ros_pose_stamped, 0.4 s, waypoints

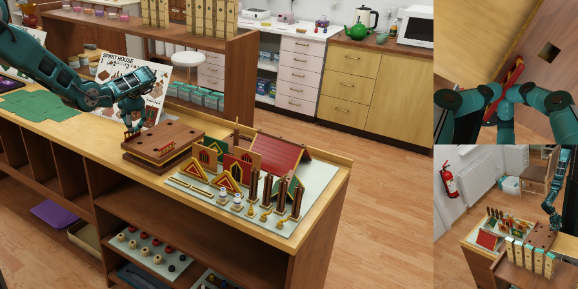R 446 343 967, -3 7 -100, 51 -86 -8, 3, tips 0 -13 152, 7 4 150, -7 4 152. Base. Camera 199 -932 1627, 37 78 -50, 91 -42 2
pose: {position: {x: 0.4461, y: 0.3430, z: 0.9672}, orientation: {x: -0.964, y: -0.263, z: 0.006, w: 0.038}}
gripper: {position: 0.0029}
thumb: {thumb_x: 0.0000, thumb_y: -0.0132, thumb_z: 0.1522}
index: {index_x: 0.0073, index_y: 0.0042, index_z: 0.1503}
middle: {middle_x: -0.0066, middle_y: 0.0038, middle_z: 0.1516}
base: {forward: 0.0000, left: 0.0000, turn_left: 0.000}

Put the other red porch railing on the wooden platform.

pose: {position: {x: 0.4457, y: 0.3427, z: 0.9586}, orientation: {x: -0.965, y: -0.259, z: 0.000, w: 0.038}}
gripper: {position: 0.0000}
thumb: {thumb_x: 0.0000, thumb_y: 0.0027, thumb_z: 0.1434}
index: {index_x: 0.0053, index_y: -0.0048, index_z: 0.1469}
middle: {middle_x: -0.0008, middle_y: -0.0071, middle_z: 0.1463}
base: {forward: -0.0001, left: 0.0000, turn_left: 0.000}
